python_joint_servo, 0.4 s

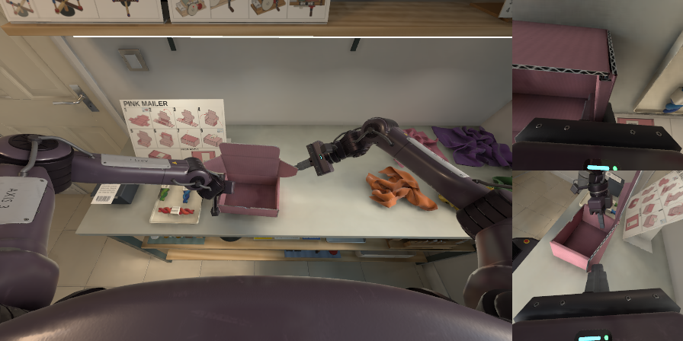R joints 52 49 -60 80 -65 22 -6, 528 -145 1008, 2 76 -65, 87 30 38, 0. L joints 79 35 -121 98 -33 -36 -45, 523 130 886, 50 -5 -87, 10 100 -1, 9. Torso joints 860. Base. Head 0 54. Camera 128 -2 1561, 58 0 -82, 0 -100 0
right.servo_j([0.907, 0.859, -1.040, 1.391, -1.135, 0.389, -0.099])
right.gripper.move(0.000)
left.servo_j([1.383, 0.617, -2.106, 1.702, -0.571, -0.636, -0.777])
left.gripper.move(0.009)
torso.move(0.860)
base.move(0.000, 0.000, 0.000)
head.move(0.000, 0.951)

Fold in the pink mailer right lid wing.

right.servo_j([0.680, 0.957, -0.931, 1.776, -0.923, 0.097, 0.277])
right.gripper.move(0.003)
left.servo_j([1.365, 0.616, -2.132, 1.696, -0.502, -0.675, -0.800])
left.gripper.move(0.006)
